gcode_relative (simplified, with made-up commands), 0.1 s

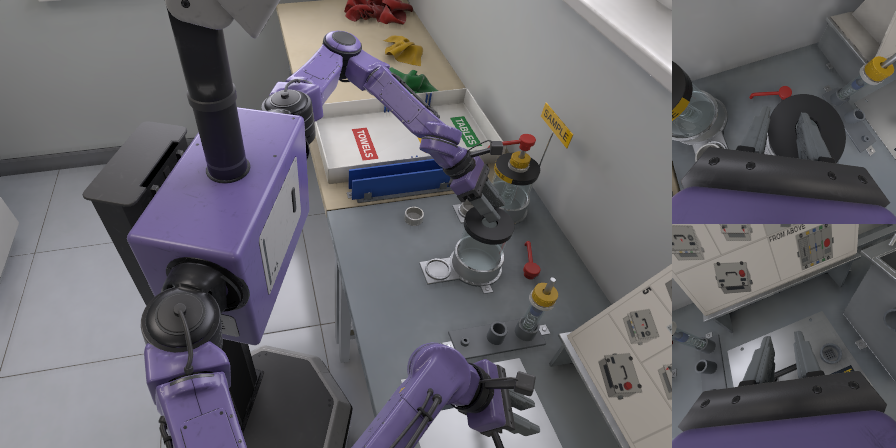R 573 -168 178, 76 12 -64, 16 -99 0, 30. L 522 306 167, 71 -16 -69, -21 -98 1, 39. Base. Camera 346 -527 962, -15 66 -74, 97 23 0

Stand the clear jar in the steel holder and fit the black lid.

T2 G91 G1 X0.0 Y0.0 Z0.0 A0.0 B0.0 C0.0 S34.9
